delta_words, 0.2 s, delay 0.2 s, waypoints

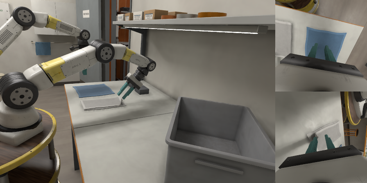R -79 405 1070, -61 76 -23, -71 -65 -26, 32. L -366 319 1271, 0 100 0, -39 0 92, 30. Camera 473, 2 33 94, 100 -6 0

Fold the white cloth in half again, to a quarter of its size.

R left 18 up 27 away 1 tipaway 5 tipright 12 open 9 L right 0 tipaway 0
